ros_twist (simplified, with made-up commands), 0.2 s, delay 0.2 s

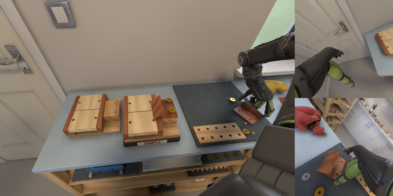R 253 -654 71, -3 0 -100, -100 -2 3, 96, tips 15 -12 123, 24 106 124, 6 106 125, -10 40 66, -22 39 59. L 479 329 318, 0 0 -100, -100 0 0, 96, tips 15 12 123, 21 -106 124, 4 -106 125, -13 -107 122, -28 -104 102. Base. Camera 95 -38 517, 65 -33 -69, -45 -89 0

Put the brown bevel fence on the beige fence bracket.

right_twist: {linear: {x: -0.002, y: -0.003, z: -0.052}, angular: {x: 0.00, y: 0.00, z: 0.00}}
right_gripper: {position: 0.096}
right_thumb: {thumb_x: 0.000, thumb_y: 0.000, thumb_z: 0.000}
right_index: {index_x: 0.000, index_y: 0.000, index_z: 0.000}
right_middle: {middle_x: 0.000, middle_y: 0.000, middle_z: 0.000}
right_ring: {ring_x: 0.000, ring_y: 0.000, ring_z: 0.000}
right_little: {little_x: 0.000, little_y: 0.000, little_z: 0.000}
left_twist: {linear: {x: 0.000, y: 0.000, z: 0.000}, angular: {x: 0.00, y: 0.00, z: 0.00}}
left_gripper: {position: 0.096}
left_thumb: {thumb_x: 0.000, thumb_y: 0.000, thumb_z: 0.000}
left_index: {index_x: 0.000, index_y: 0.000, index_z: 0.000}
left_middle: {middle_x: 0.000, middle_y: 0.000, middle_z: 0.000}
left_ring: {ring_x: 0.000, ring_y: 0.000, ring_z: 0.000}
left_little: {little_x: 0.000, little_y: 0.000, little_z: 0.000}
cmd_vel: {linear: {x: 0.000, y: 0.000}, angular: {z: 0.00}}
